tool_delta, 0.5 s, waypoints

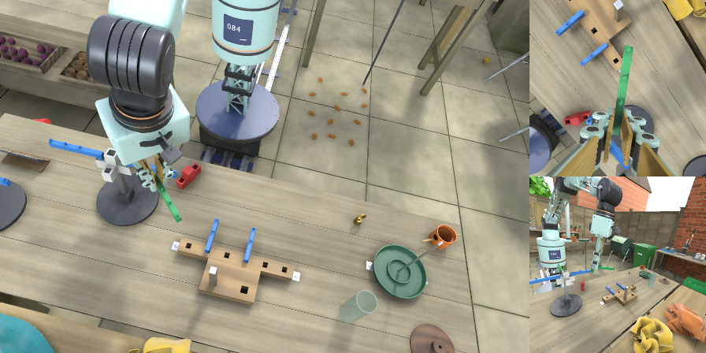R -159 621 385, -8 99 9, -83 -2 -55, 11. Base. Camera 1679, 10 83 55, 99 -12 0

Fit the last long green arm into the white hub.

R436551502507501568489 B500500500
